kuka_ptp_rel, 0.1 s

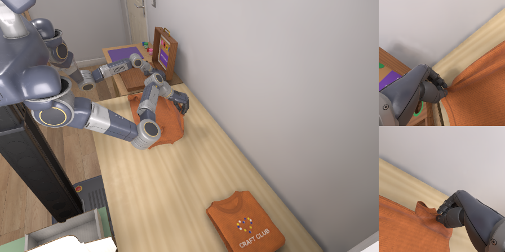R joints 7 56 -72 75 11 -82 73, 592 -4 97, 11 -2 -99, 97 -20 11, 0, tips 15 38 125, 21 52 126, 3 50 127, -12 47 122, -27 49 109. L joints 53 36 -53 78 32 -56 -4, 598 326 47, 11 -1 -99, -99 5 -11, 0, tips 15 -37 125, 21 -53 126, 4 -51 125, -13 -47 122, -27 -49 109. Torso joints 561. Base. Camera 198 -840 828, 35 65 -68, 90 -44 4

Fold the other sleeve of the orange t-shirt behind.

R: PTP_REL {A1 0.85, A2 -0.10, A3 -1.22, A4 2.43, A5 -0.34, A6 -0.95, A7 0.60}
L: PTP_REL {A1 1.07, A2 -0.67, A3 -0.18, A4 0.97, A5 0.69, A6 0.30, A7 -1.54}
